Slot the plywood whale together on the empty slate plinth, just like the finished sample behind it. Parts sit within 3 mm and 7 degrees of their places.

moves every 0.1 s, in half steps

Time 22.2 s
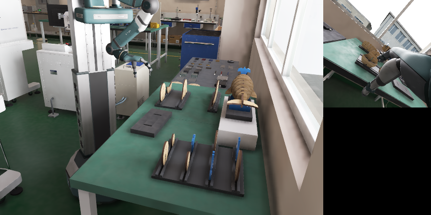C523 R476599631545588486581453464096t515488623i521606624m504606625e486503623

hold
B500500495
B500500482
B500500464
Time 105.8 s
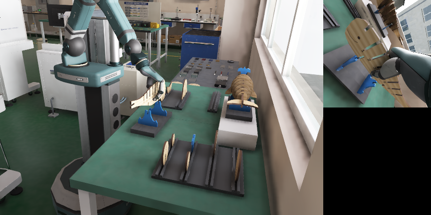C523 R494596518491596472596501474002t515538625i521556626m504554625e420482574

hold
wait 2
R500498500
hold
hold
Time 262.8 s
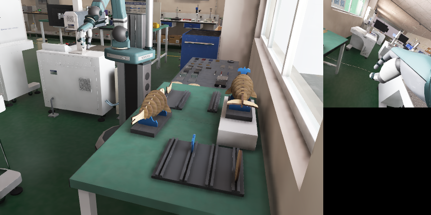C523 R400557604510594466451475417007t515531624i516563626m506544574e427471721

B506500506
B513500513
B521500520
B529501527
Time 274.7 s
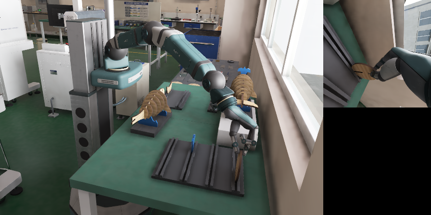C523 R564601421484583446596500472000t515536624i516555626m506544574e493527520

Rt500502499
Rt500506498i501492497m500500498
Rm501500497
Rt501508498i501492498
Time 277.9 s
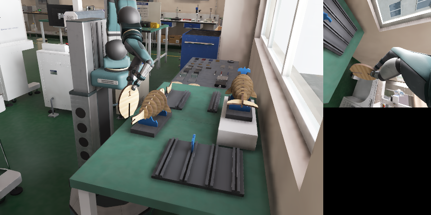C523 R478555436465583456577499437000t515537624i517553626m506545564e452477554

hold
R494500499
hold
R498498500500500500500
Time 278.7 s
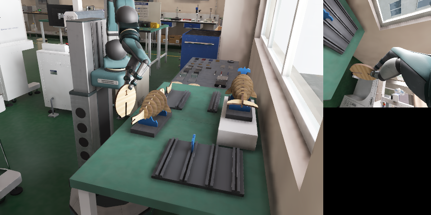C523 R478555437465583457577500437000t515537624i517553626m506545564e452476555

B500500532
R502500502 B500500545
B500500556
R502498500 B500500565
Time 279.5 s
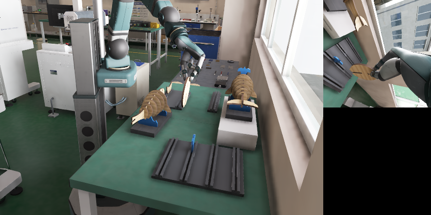C523 R529554463482583447595500468000t515537624i517553626m506545564e462476564

B500500578
B500500573
B500500567
B500500558
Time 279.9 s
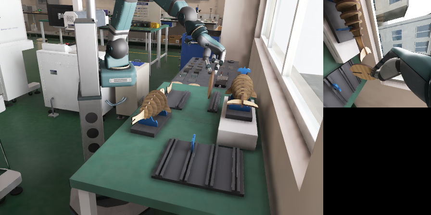C523 R552554486493583444599500488000t515537624i517553626m506545564e467476571

B500500547
R500500500 B500500535
B500500522
R500500498 B499500510
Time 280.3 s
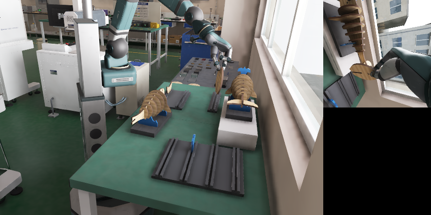C523 R561554497498583444600500497000t515537624i517553626m506545564e468476575

R498500498 B496500505
B491500507
B485500514
B479500521
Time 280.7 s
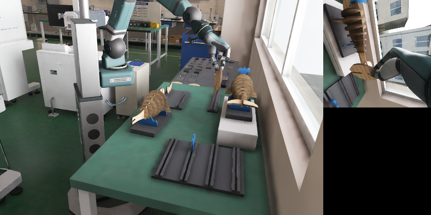C523 R559555499500583444600500499000t515537624i517553626m506545564e465476575

R500498502 B473499528
B467499534
B462499539
B456498543
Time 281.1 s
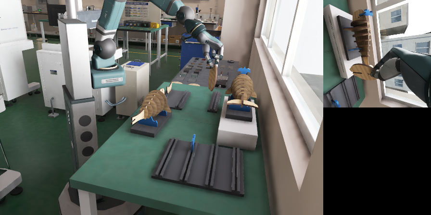C523 R554554507505583444600500509000t515537624i517553626m506545564e455476573

R500500500 B451498549
B446497552
B442497556
B438497561
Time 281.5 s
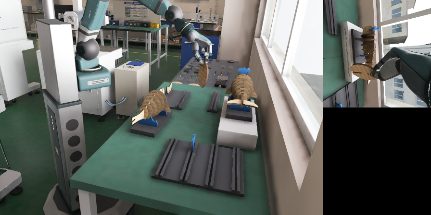C523 R545554517514583446597500525000t515537624i517553626m506545564e437476568

R500500500 B435496564
B432496568
B428495570
B426495572
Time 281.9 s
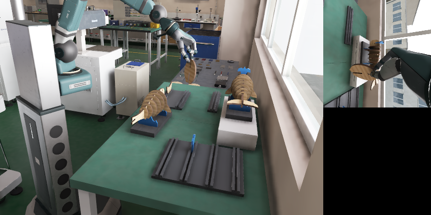C523 R532555529524583450590500544000t515537624i517553626m506545564e416476557

B424495575
B424495574
B423494576
B422494577
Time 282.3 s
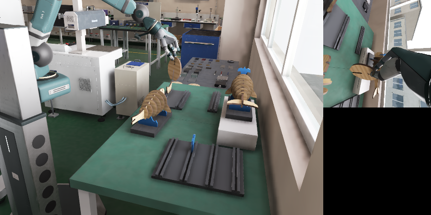C523 R514555539535583456578500562000t515537624i517553626m506545564e395476541

B422494576
R500500500 B422494574
B423494574
B425495572
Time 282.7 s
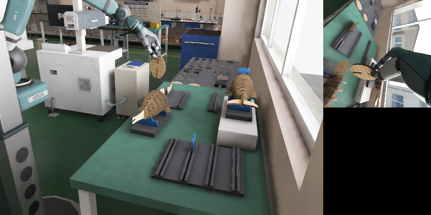C523 R497555543543583464565500576000t515537624i517553626m506545564e378476519

B428495569
B431495568
B434495566
B437496561
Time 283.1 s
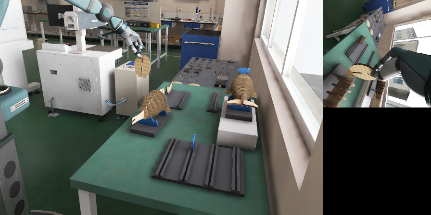C523 R476554544550583474546500589000t515537624i517553626m506545564e367476498

R502500500 B440496556
B444496553
B449497549
B455497543
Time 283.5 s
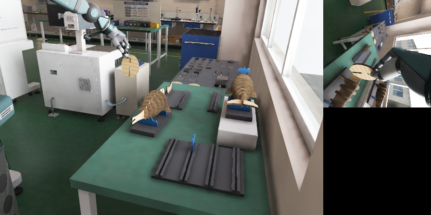C523 R463554541553583482532500595000t515537624i517553626m506545564e362476478

B460498538
B465498532
B470498525
R502500500 B476499520
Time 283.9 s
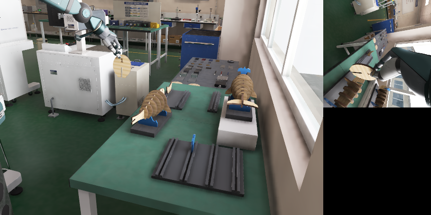C523 R455554540554583487523500597000t515537624i517553626m506545564e359476466

B483499513
R502500500 B489499508
B495499505
hold
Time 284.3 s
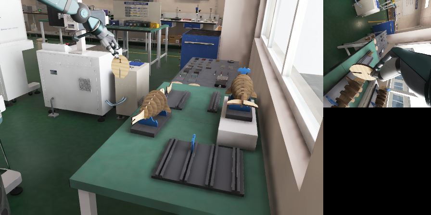C523 R453554537555583488521500598000t515537624i517553626m506545564e360476461

hold
hold
hold
hold
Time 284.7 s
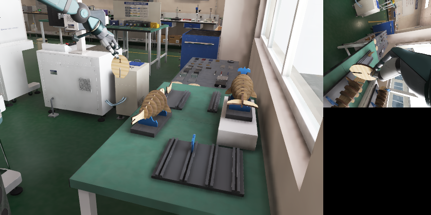C523 R453554538555583488521500598000t515537624i517553626m506545564e360476461

hold
hold
hold
R520500502500502500500 B500500500
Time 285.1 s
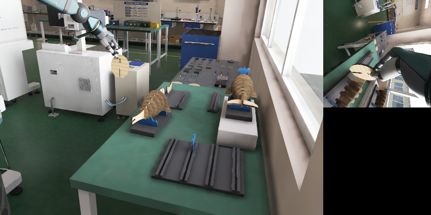C523 R453554538555583488521500598000t515537624i517553626m506545564e359476461

R542502504502506498500
R570506505502508498500
R588506503502510498500
R599506500504512496500
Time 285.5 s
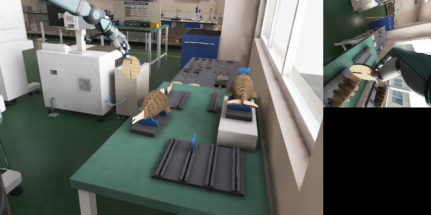C523 R468555539555583486527499596000t515537624i517553626m506545564e367480466

R603508497504512496500
R605508493504512496500
R604510491504512496500
R596518490505510494500
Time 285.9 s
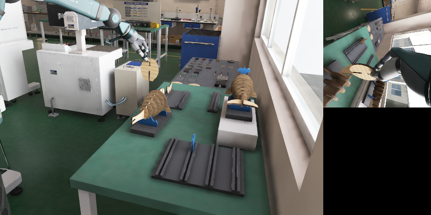C523 R489557538555582483535495594000t515537624i517553626m506545564e380489471

R584528489503508494500
R551538491
R521542496500502498500
R502528498
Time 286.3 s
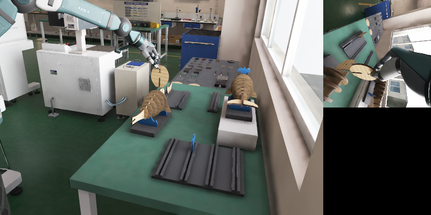C523 R498564537555581482538494592000t515537624i517553626m506545564e389496473

R498512498
R500502500
R500500500
hold
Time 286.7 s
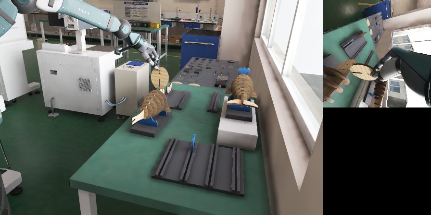C523 R498566537556581482538494592000t515537624i517553626m506545564e389497473

hold
Rt502508498i501493498
hold
hold
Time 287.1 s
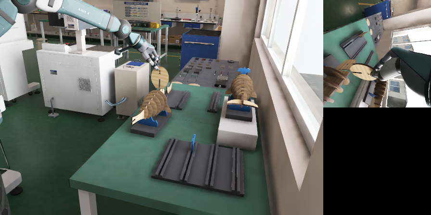C523 R498566537556581482538494592000t516537625i517553626m506545564e389497473

R500502500502500500500
R498504500502502498500
R498516500
R500526500
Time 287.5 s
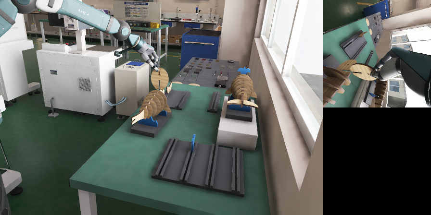C523 R498568537556581483538493592000t516537625i517553626m506545564e389497473

R500536500500500500500
R500540500
R500540500
R500538500
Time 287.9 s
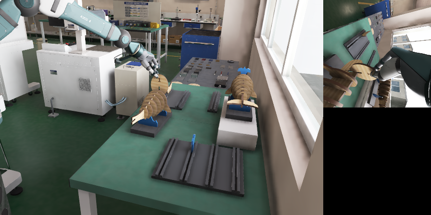C523 R498576537556581483538493592000t516537625i517553626m506545564e391499475

R500532500
R500526500
R498516500
R498508500
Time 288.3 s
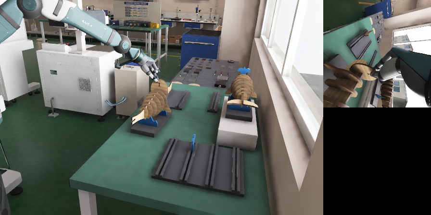C523 R498581537556581483538493592000t516537625i517553626m506545564e392501475

hold
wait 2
R500502500498498498500
R498506500
R498516500498498498500
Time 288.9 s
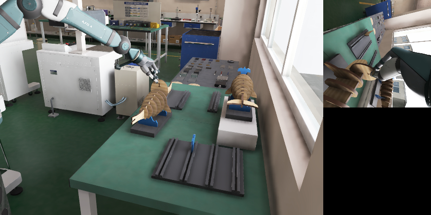C523 R498581537557580483537493593000t516537625i517553626m506545564e392501475

R498526500
R500534500
R500536500
R500532500
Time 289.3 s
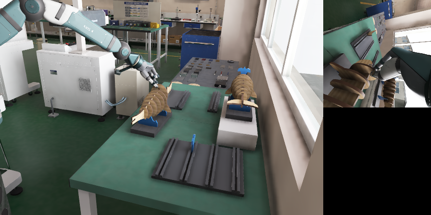C523 R498588537557580483537493593000t516537625i517553626m506545564e394503476

R500528500
R500520500
hold
R500510500
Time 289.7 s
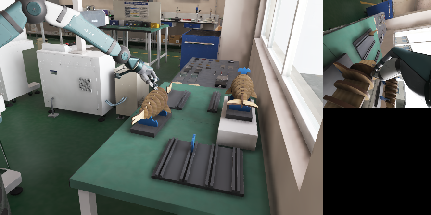C523 R497591537558580483537493593000t515537624i517553626m506545564e395505477

hold
hold
Rt501503499i500496499
Rt500499500i500499500
